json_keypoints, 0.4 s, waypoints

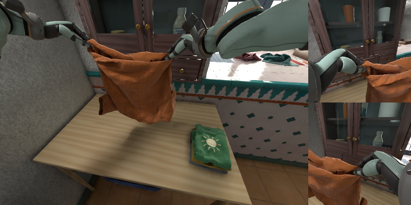R 525 40 1266, 18 71 -68, 97 1 26, 0, tips 14 34 105, 18 44 106, 4 39 106. L 523 314 1301, 19 -71 -68, -97 -1 -26, 0, tips 14 -34 106, 18 -45 106, 4 -38 106. Base. Head 10 33. Camera 142 17 1389, 76 14 -64, 17 -98 -2
{"right": {"points": [504.2, -44.5, 1348.3, 515.8, 40.3, 1263.6, 535.1, 40.5, 1268.7], "thumb": [13.6, 34.4, 105.5], "index": [18.3, 44.2, 106.1], "middle": [3.6, 39.4, 105.6]}, "left": {"points": [499.6, 398.9, 1382.7, 513.1, 313.7, 1298.7, 532.4, 313.9, 1303.9], "thumb": [13.8, -34.4, 105.6], "index": [18.0, -44.5, 106.1], "middle": [3.8, -38.3, 105.5]}, "base": [0.0, 0.0, 0.000], "head": [0.174, 0.576]}

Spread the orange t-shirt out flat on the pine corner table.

{"right": {"points": [504.1, -44.8, 1348.2, 515.6, 40.0, 1263.5, 534.9, 40.1, 1268.6], "thumb": [17.3, 69.5, 85.9], "index": [15.2, 21.2, 94.1], "middle": [4.5, 27.8, 98.4]}, "left": {"points": [499.6, 398.9, 1382.8, 513.0, 313.7, 1298.8, 532.3, 313.9, 1304.0], "thumb": [17.5, -69.7, 85.8], "index": [15.5, -22.1, 94.3], "middle": [4.8, -27.4, 98.2]}, "base": [0.0, 0.1, 0.000]}
